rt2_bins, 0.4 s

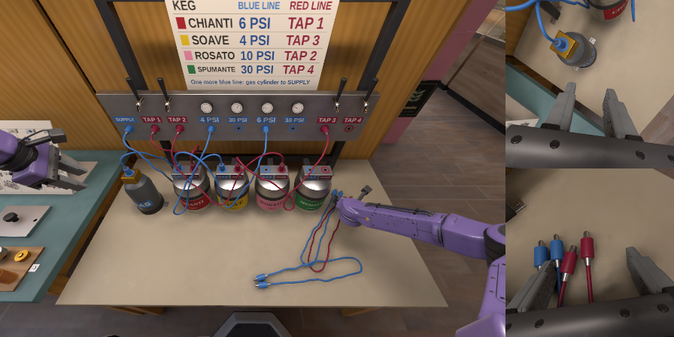R 574 -407 20, 59 -39 -71, -56 -83 0, 94. L 454 477 329, 31 -15 -94, -90 -37 -24, 38. Base. Head 1 48. Camera 129 1 738, 67 1 -74, 1 -100 0

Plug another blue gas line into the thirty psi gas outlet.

0 125 120 132 128 128 128 0 128 128 128 128 128 128 151 128 128 128 128 128
